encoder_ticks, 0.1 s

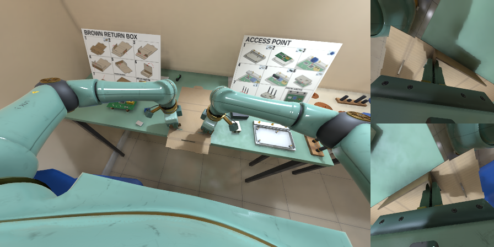R joints 76 20 -91 95 98 -91 31, 442 -26 847, 0 13 -99, -95 31 4, 2. L joints 75 36 -90 104 98 -90 24, 440 122 847, 0 -12 -99, 95 32 -4, 2. Torso joints 329. Base. Camera 138 14 1351, 53 10 -84, 19 -98 0
2913,2280,1010,3130,3165,1014,2402,2,2900,2461,1025,3232,3166,1027,2323,2,329,0,0,2048

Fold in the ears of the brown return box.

2907,2283,1011,3151,3160,997,2230,4,2892,2465,1026,3251,3159,1013,2150,4,329,0,0,2048
